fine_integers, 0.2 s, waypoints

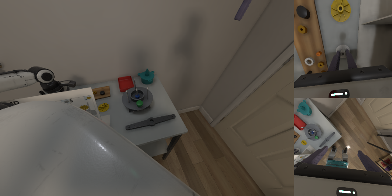R 439 -31 1335, 0 0 -100, 0 -100 0, 128. L 166 597 868, 1 0 -100, -55 -84 0, 25. Base. Head 35 48. Camera 135 45 1363, 55 38 -74, 57 -82 0
43905,-3083,133508,-31414,4,-9,12800,16637,59652,86770,30119,-8930,92,2462,0,0,0,6100,8377

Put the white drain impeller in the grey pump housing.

43905,-3082,133510,-31414,4,-10,12800,16632,59652,86672,30125,-8930,97,1019,-1,2,1,6089,8369
